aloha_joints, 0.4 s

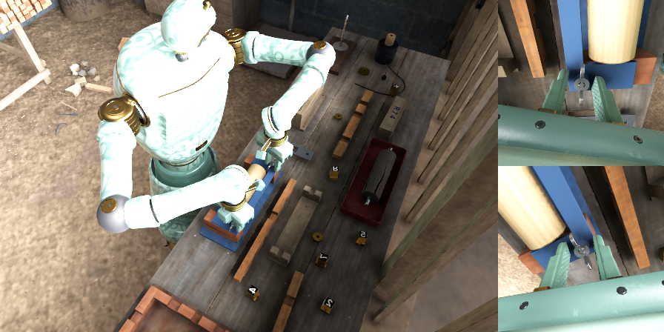R joints 102 42 -80 104 -132 122 -71, 530 -195 891, 0 0 -100, 100 0 0, 32. L joints 117 21 -97 107 -112 101 -40, 471 46 892, 0 0 -100, -100 5 0, 32. Torso joints 191. Base. Camera 899 -533 1833, -41 44 -80, 74 68 0
[2.050, 0.375, -1.701, 1.863, -1.948, 1.759, -0.697, 0.29, 1.786, 0.738, -1.397, 1.808, -2.308, 2.122, -1.232, 0.29, 0.191, 0.000, 0.000, 0.000]

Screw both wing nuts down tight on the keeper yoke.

[2.065, 0.379, -1.700, 1.842, -1.933, 1.770, -0.734, 0.51, 1.810, 0.718, -1.402, 1.769, -2.301, 2.135, -1.250, 0.51, 0.192, 0.000, 0.000, 0.000]
